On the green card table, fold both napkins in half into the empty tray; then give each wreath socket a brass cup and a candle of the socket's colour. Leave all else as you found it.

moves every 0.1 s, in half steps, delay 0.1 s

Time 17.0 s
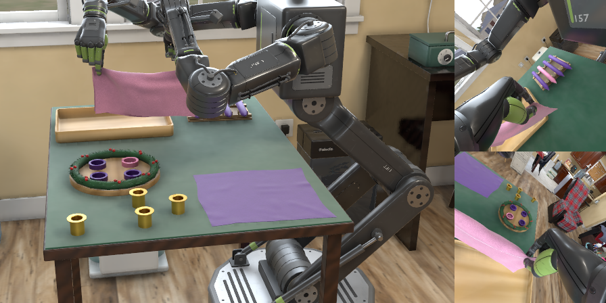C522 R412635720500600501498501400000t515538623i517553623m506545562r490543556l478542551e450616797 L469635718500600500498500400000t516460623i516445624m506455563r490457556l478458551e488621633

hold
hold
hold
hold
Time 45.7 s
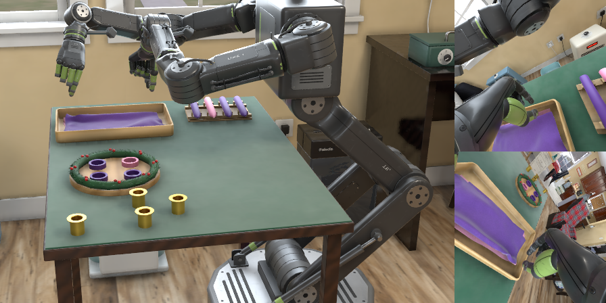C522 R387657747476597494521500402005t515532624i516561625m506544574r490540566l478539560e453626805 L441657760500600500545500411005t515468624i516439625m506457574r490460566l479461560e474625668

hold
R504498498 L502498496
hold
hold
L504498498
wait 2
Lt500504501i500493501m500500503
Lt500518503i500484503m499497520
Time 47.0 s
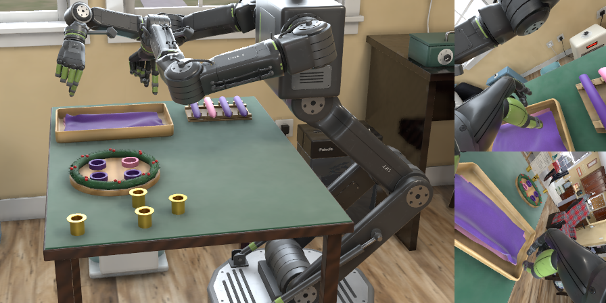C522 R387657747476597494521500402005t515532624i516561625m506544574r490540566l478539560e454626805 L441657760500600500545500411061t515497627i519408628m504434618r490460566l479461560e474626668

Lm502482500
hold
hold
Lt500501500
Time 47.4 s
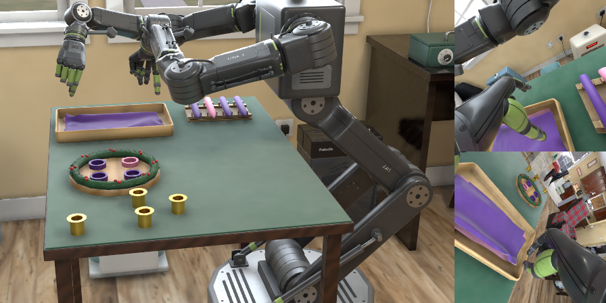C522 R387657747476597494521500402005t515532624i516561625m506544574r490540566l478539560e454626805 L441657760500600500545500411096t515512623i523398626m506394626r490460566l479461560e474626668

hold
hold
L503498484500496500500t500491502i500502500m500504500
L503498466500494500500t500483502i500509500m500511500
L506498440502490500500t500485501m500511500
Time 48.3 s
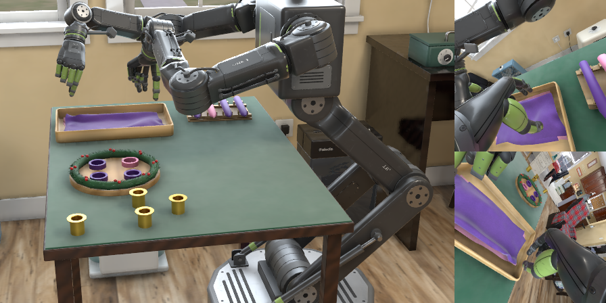C522 R387657747476597494521499402005t515532624i516561625m506544574r490540566l478539560e454626805 L442657742499600500555501417068t515493625i524410626m506410626r490460566l479461560e478628652

L510500376498480498500t500498500i500509500m500505500e555496404
L508500378498480500500t500498500i500504500m500504500e561494410
L510500378500480500500t500501499i500500499m500502499
L510500376500480498500t500495499i500502499m500505499r500500499l500500499
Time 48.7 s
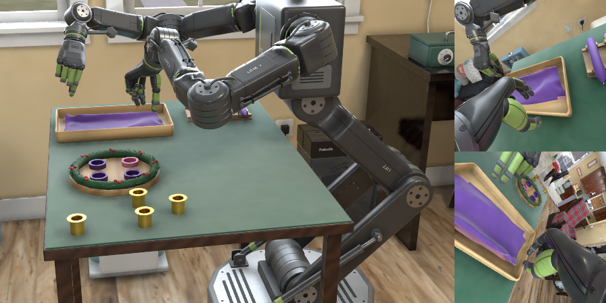C522 R387657747476597494521500402005t515532624i516561625m506544574r490540566l478539560e454626805 L443657715499600500567500426049t515485625i524421626m506421626r490460566l479461560e491628630

L508500376500480498500t500499500m500501500r500499500l501500500
L508500378500480500500t500494500i500505500m500503500r500500499l500500499
L508500378498480500500t500501500i500500501m500499500r500500501l500500501
L510500378498480500500t500502500
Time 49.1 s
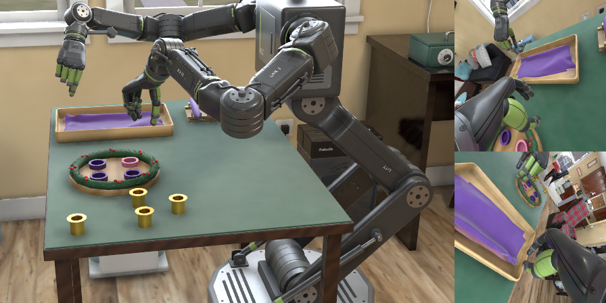C522 R387657746476597494521500402005t515532624i516561625m506544574r490540566l478539560e454626805 L445657688500600501578501437043t515482624i524424625m506424625r490460565l479461559e509626613

R502498500 L508500378500478500500i500498500
L508500378500478500500
L508500378500480498500
L508498380500480498500e567470478
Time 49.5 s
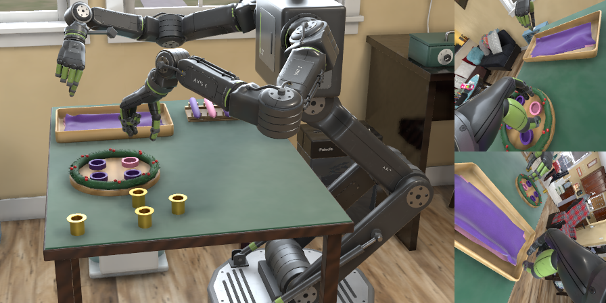C522 R387657746476597494521500402005t515532624i516561625m506544574r490540566l478539560e454626805 L447658664499600501586501449045t515483624i524423626m506423625r490460566l478461560e527622604

L508500380498480500500e563468482
L510500380498480500500
L510500382500480500500
L508504392500480500500
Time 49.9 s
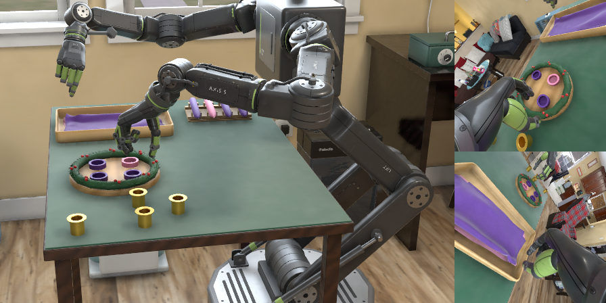C522 R387657746476597495521500402005t515532624i516561625m506544574r490540566l478539560e454626805 L448658634500600500593500464046t515483624i524423625m506423625r490460566l478461560e541616600

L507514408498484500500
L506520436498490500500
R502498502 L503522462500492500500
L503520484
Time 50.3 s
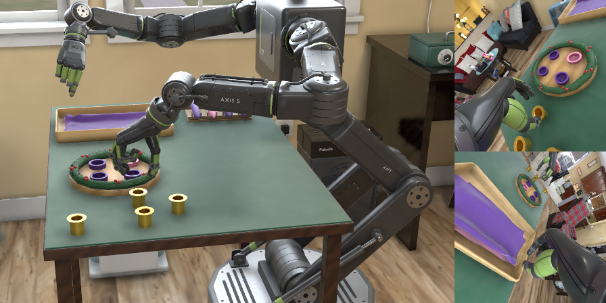C522 R387657746476597495521500402005t515532624i516561625m506544574r490540566l478539560e453626805 L450661614500600501597500475046t515483624i524423625m506423625r490460566l478461560e547614599

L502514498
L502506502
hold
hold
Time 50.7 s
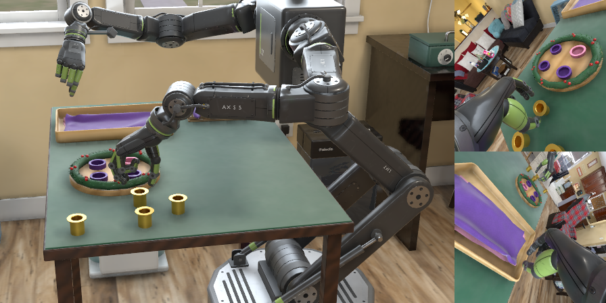C522 R387657746476597495521500402005t515532624i516561625m506544574r490540566l478539560e454626805 L450665612500600501597500478046t515483624i524423625m506423625r490460566l478461560e548614599

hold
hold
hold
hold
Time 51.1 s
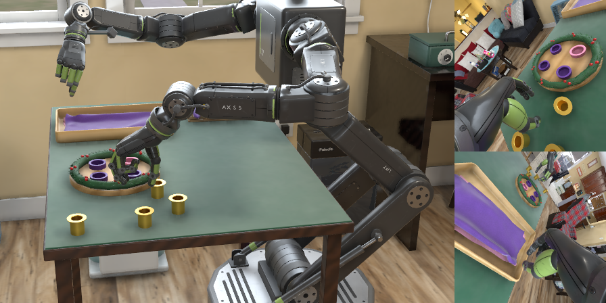C522 R387657746476597495521500402005t515532624i516561625m506544574r490540566l478539560e454626805 L450665612500600501597500478046t515483624i524423625m506423625r490460566l478461560e548614599

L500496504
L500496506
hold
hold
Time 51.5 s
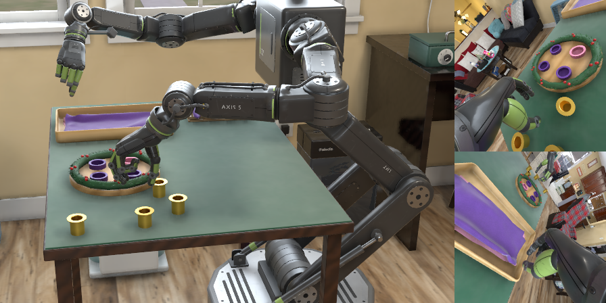C522 R387657746476597495521500402005t515532624i516561625m506544574r490540566l478539560e454626805 L450665612500600501597500478046t515483624i524423625m506423625r490460566l478461560e548614599

hold
L504494506500494500500
L508492510500486500500
L513490516498474502500
L517488525498462500500
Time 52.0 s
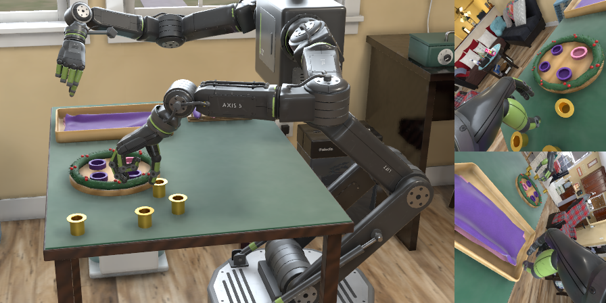C522 R387657746476597495521500402005t515532624i516561625m506544574r490540566l478539560e454626805 L450664613500600501598500481046t515483624i524423625m506423625r490460566l478461560e548614599

L521486533500452500500
L523484535500444500500
L525482537500442500500
L523484537500442500500
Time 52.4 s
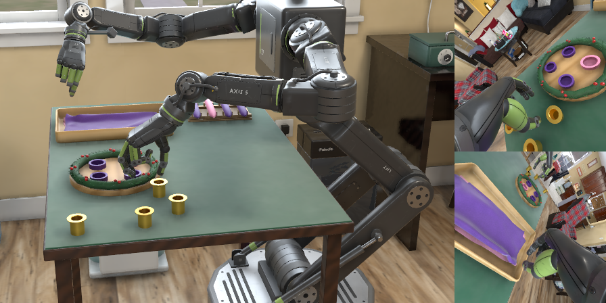C522 R387657746476597495521500402005t515532624i516561625m506544574r490540566l478539560e454626805 L455662619500600500599500517046t515483624i524423625m506423625r490460566l478461560e551612599

L521492531500448500500
L517500527500458500500
L513510518500470498500
L510518512500482498500
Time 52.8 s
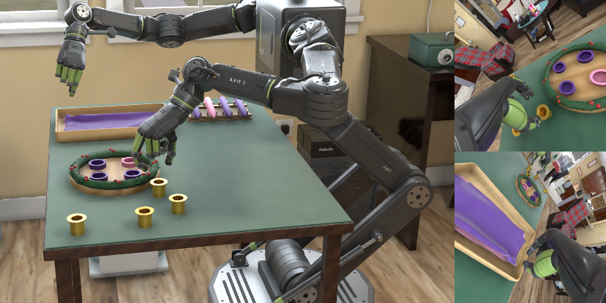C522 R387657746476597495521500402005t515532624i516561625m506544574r490540566l478539560e453626805 L459660625499600499587501550046t515483624i524423625m506423625r490460566l478461560e546615599

L506518508
L502516504500498500500
hold
hold
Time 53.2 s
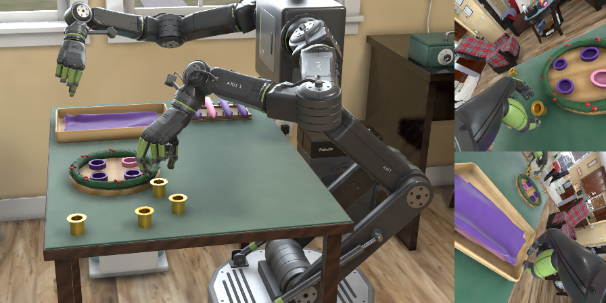C522 R387657746476597495521500402005t515532624i516561625m506544574r490540566l478539560e453626805 L460664627500600499581501559046t515483624i524423625m506423625r490460566l478461560e544617600

hold
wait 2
L502504500
L502512498
L502522496
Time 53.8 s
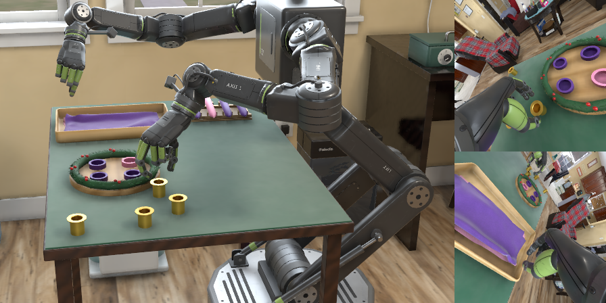C522 R387657746476597495521500402005t515532624i516561625m506544574r490540566l478539560e453626805 L460665627500600499580500560046t515483624i524423625m506423625r490460566l478461560e544618600

L502530496
L502530498
L502528502
L502520502500500500500
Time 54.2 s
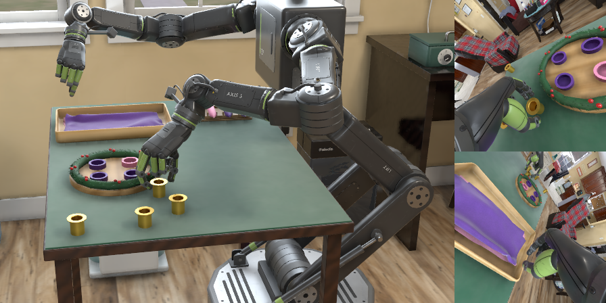C522 R387657746476597495521500402005t515532624i516561625m506544574r490540566l478539560e453626805 L460672626500600499580500560046t515483624i524423625m506423625r490460566l478461560e545619600

L502512502
hold
hold
Lt500494500i500506500m500506500
Lt500488500i500512500m500512500
